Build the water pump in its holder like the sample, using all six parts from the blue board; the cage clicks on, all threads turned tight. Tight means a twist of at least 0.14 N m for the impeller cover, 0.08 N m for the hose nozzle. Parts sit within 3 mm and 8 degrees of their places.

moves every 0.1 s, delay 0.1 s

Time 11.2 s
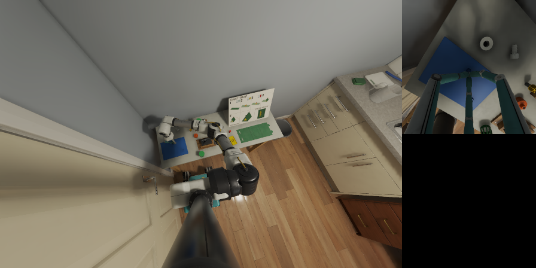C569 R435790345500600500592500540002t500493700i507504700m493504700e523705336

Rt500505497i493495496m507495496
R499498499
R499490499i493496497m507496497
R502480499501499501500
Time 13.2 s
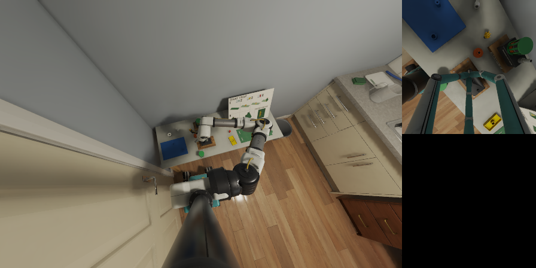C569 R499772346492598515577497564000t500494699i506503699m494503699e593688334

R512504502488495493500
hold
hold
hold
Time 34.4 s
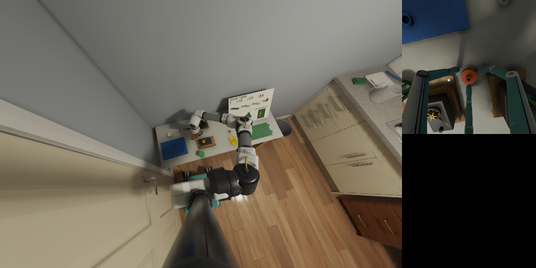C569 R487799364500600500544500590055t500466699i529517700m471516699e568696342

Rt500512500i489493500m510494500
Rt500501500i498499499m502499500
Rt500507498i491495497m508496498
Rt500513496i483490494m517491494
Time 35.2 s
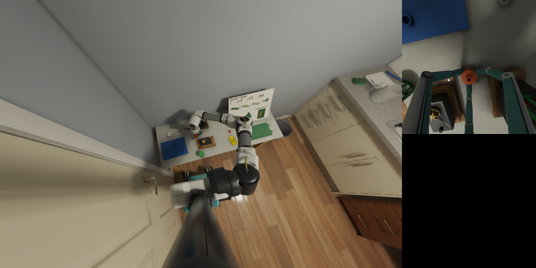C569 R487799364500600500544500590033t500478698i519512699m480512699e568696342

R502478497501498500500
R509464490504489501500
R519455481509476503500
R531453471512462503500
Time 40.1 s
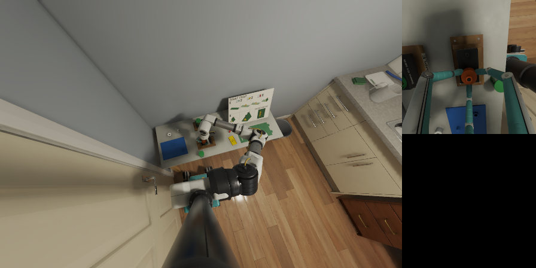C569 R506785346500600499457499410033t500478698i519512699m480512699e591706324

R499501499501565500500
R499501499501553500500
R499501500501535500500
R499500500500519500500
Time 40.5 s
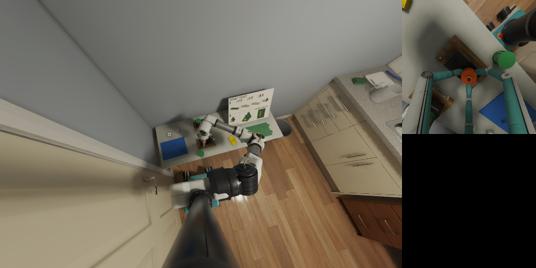C569 R506785346500600500409500458033t500477699i519512699m480511699e591712320

Ri475487490m523486491
hold
hold
hold
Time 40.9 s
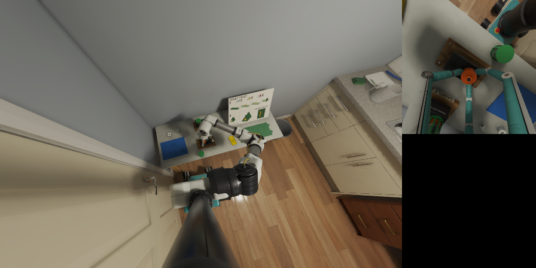C569 R506785346500600500405500468033t500477699i519511699m480512699e590713319

Rt500513497i480490493m518490494
Rt500504499i493497498m506496498
R499499500t500499500i501500500m499500500
R499499500500498500500t500499500i501501500m499500500
R499498499500488500500t500498500i501501500m498501500
R499498499500474500500t500498500i501501500m498501500
R499498499501456500500t500497500i502501500m497502500
R499499499500441500500i502501500m498501500
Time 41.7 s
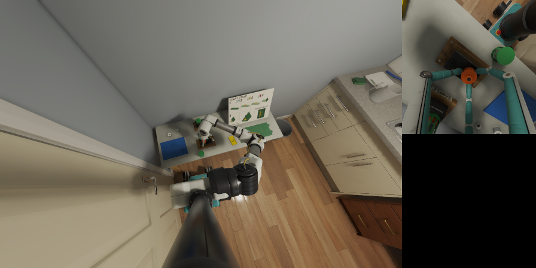C569 R506785346500600500409499458039t500474699i522513699m478513699e591712319

R499499499500432500500t500499500
R499499499500428499500t500499500i502501500
R499498499500426500500m499501500
R499498499500425500500
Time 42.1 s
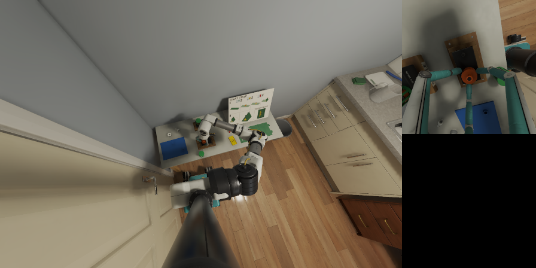C569 R506785346500600500457500410044t500472699i524514699m476514699e591707323

R499499499500425500500t500499501e503478514
R499499498500425500500
R499499499500425500500
R500499498500425500500m499500501
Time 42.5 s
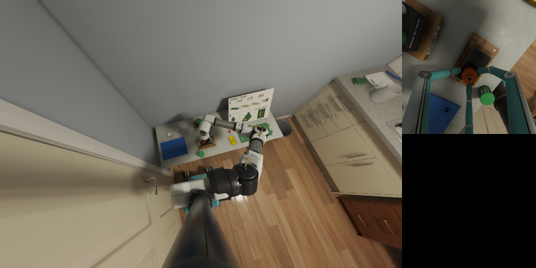C569 R505785346500600500537500407046t500470700i525515699m475515699e591701328

R500499499500425500500
R500499499500427500500
R499499499500436500500
R499499499500448500500
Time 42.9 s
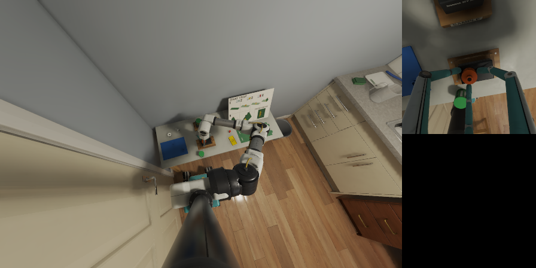C569 R506785346500600500593500464047t500470700i525515699m474515700e591696332

R499499499500466500500
hold
hold
hold
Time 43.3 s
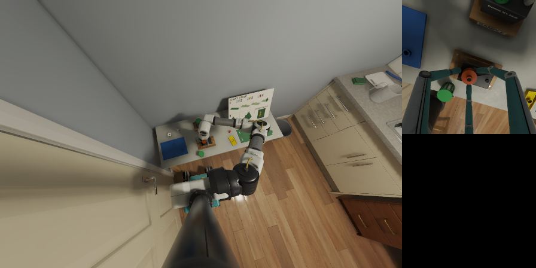C569 R505785346500600500600500510047t500470700i525515699m474515700e591693333

hold
hold
Rt500504500i499499501m503498500
Rt500506500i494496501m505497500
Rt500506500i496498501m505497500
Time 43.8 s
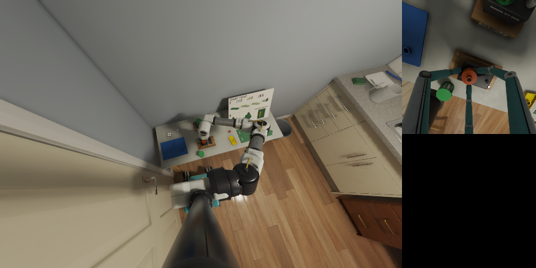C569 R505785346500600500599500511046t500471700i525515699m475515700e591693333

Rt500506500i495497500m505497500
Rt500504499i495497498m505497498
Rt500508497i488493496m512493496
Rt500513495i482490493m518490493
Rt500514496m518490494
R499498499500502500500t500513496
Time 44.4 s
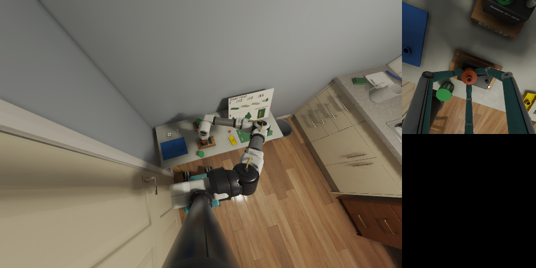C569 R505785346500600500599500511034t500478699i520511699m479512699e591693333

R500499499500511500500
R500500499500524500500m517489494
R500500499500541500500
R499500499500555500500
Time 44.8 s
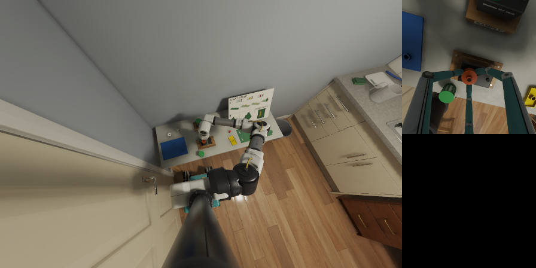C569 R506785346500600500600500496034t500478699i520511699m479512699e591693333

R499500499500564500500
R499500498501567500500e503513490
R499500498501569500500t500514496i480490493m519488493
R499500498500569500500t500516495i477488492m522486492
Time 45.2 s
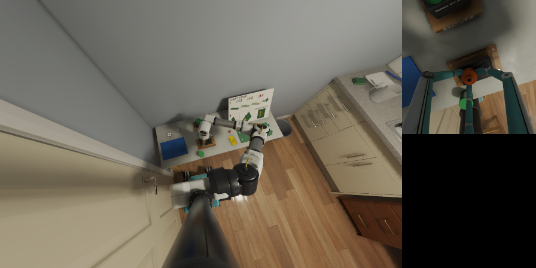C569 R506786346500600500575500434034t500478699i520511699m479512699e591698330

R499500498500570500500t500514496i480490493m519488493
R499500498500570500500t500516495i477488492m521486492
R498500498500570500500t500518494i475487491m524485491
R498500499500569500500
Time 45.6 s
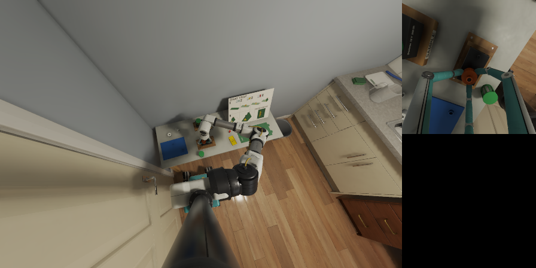C569 R506786346500600500508500400033t500478699i520511699m479512699e591703327

R498500499500569500500
R498500499501568500500m523485491
R498500499501564500500
R498500499501557500500e500513489
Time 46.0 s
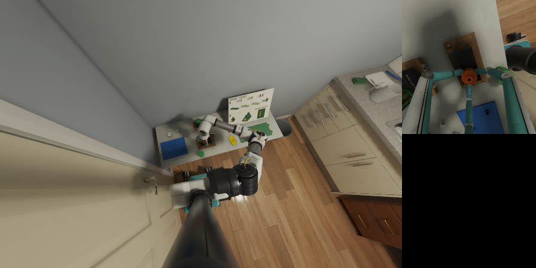C569 R506786346500600500437500422033t500478698i520511699m480512699e591709322

R498499499500548500500
R498500499500540500500i474490491
R498500499500533500500i472492491m520484492
R498499499501528500500
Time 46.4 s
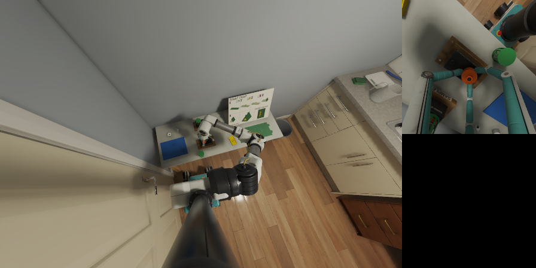C569 R506786346500600500407500464033t500477698i522509699m482514699e590712319

R498499499501523500500i471494491m518481492
R498499499501518500500
R498499499500513500500i470496491m517479492
R498499499500508500500
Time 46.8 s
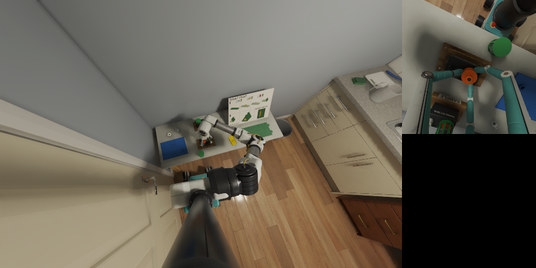C569 R506786346500600500401500488033t500478698i522507699m482515699e589715317

Ri469498490m517477491
Ri468499490m517476491
hold
Ri468501490m517476491
hold
Rt501518495i467502490m516475491
hold
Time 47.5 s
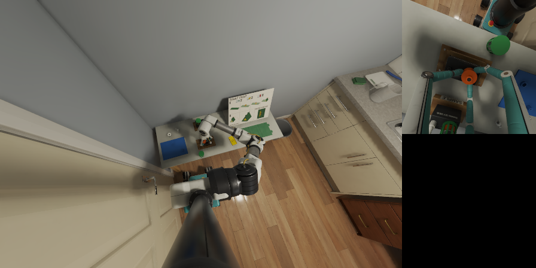C569 R506786346500600500400500492033t500478698i522507699m480513699e589715317

hold
Rt500509497i485497496m509489496
Rt500499500i500499500m501502500
Ri501501500m500502500
Rt500499500i501502500m499502500
Rt500499500i501503500
Rt500498500i501503500m498502500
Rt500492500i506507500m494503500
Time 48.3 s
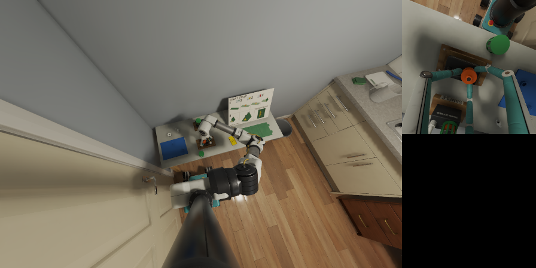C569 R505786346500600500400500493039t500474699i525508699m479515699e589715317

Rt500491500i505507500m493502500
R499499499t500495500i503505500
hold
Ri499501500
hold
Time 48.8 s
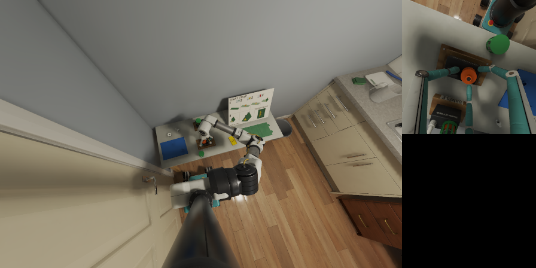C569 R505786346500600500400500493054t500466699i529516699m472517699e589715317

R499495499
R499489499
R495482502
R487477506
R475478511503496501500t500500501
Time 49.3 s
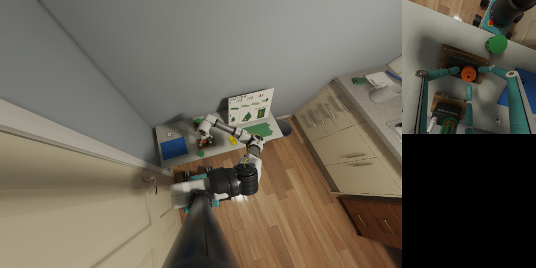C569 R505782346500600500400500493054t500466699i529516699m472517699e589715318

R464484516508489504500
R457491520514478506500
R454497521518466506500
R452499522521455505500
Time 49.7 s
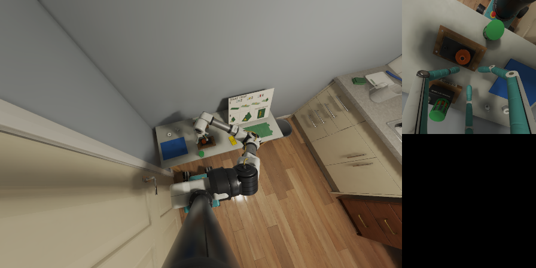C569 R494778352495600509402497479054t500466700i529516699m471517699e583714322

R452502522523447502500
R452503522524442499500e490486517
R452505522525440495500e487484519
R451505523523440492500e480481523
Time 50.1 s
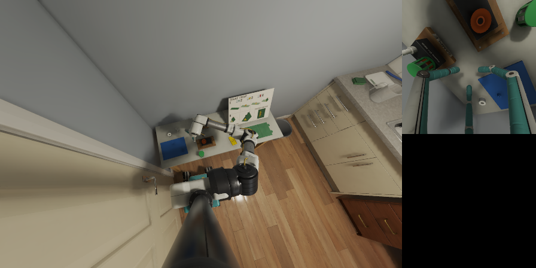C569 R478779361483595527430507429054t500466700i529516699m471517699e579712327

R451507524521440488500
R451508526516440484500
R451509526512440480500
R451510527507440477500
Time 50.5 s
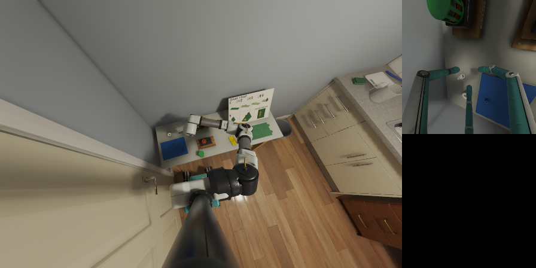C569 R462781370475591532490531405054t500466700i529516699m471517699e570706335

R451512527502440475500
R455514525497442475500
R461515522493446477500
R470515517489455480500
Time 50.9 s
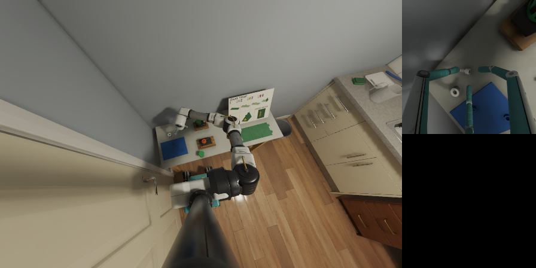C569 R448786377484597520557525422054t500466700i529516699m471517699e548698343

R480513512486466483500
R489510507487478487500
R495505503492488492500
R499502500
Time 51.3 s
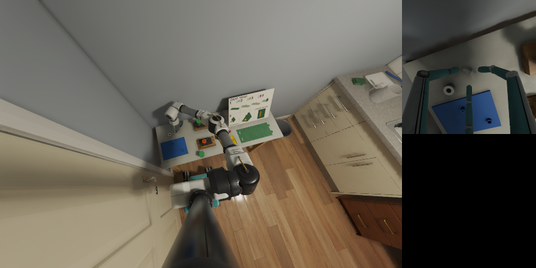C569 R443791380498600502584503446054t500466700i529516699m471517699e524694342

hold
hold
hold
hold
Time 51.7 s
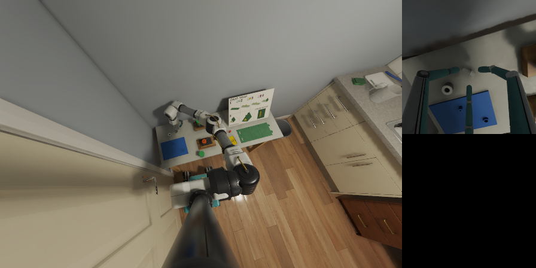C569 R443791380500600500586500448054t500466700i529516699m471517699e520693341

R499503499
R500507499
R500512498
R499515498500499500500
R499515498
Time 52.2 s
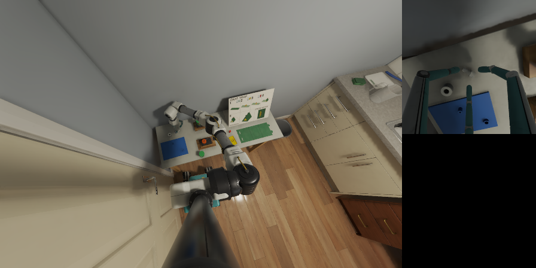C569 R443793380500600500586500448054t500466700i529516699m471517699e519694341

R499513499
R500510499
R500507499
hold
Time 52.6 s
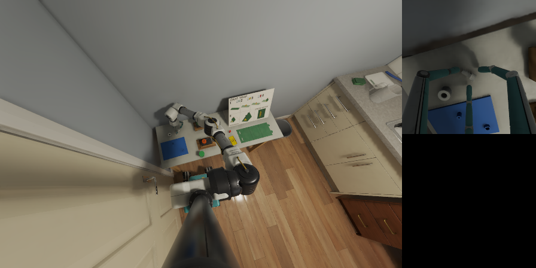C569 R443798380500600500586500449054t500466700i529516699m471517699e517696339

hold
hold
hold
Rt500492500i496498502m504497502
Ri493496500m506496500
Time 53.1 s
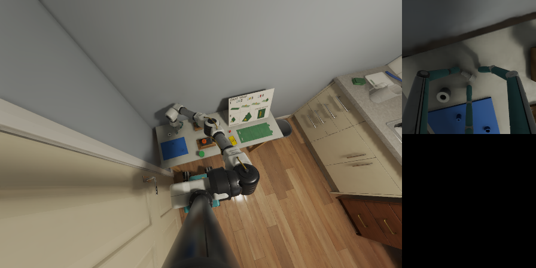C569 R443799380500600500586500449054t500466700i529516699m472517699e517696339

Rt500493500i492496500m507495500
Ri491495499m509495499
Ri492496499m508496499
Ri492496499m508496499
